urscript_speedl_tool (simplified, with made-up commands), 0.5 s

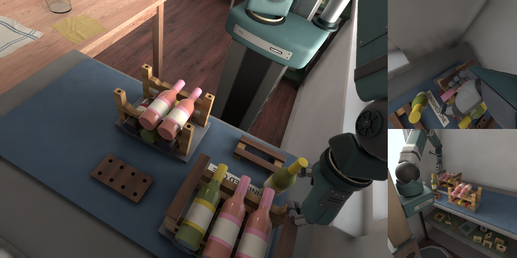R 266 393 154, 12 83 54, -16 56 -81, 48, tips 15 15 124, 23 78 125, 6 78 125. Base. Camera 1427, 11 81 58, 99 -13 0

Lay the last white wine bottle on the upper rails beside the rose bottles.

speedl(in_tool([0.078, 0.043, -0.033, 0.09, -0.26, -0.33]), a=5)
rq_move(127)
set_thumb([0.000, 0.000, 0.000])
set_index([0.000, 0.000, 0.000])
set_middle([0.000, 0.000, 0.000])
set_base([0.000, 0.000, 0.000])
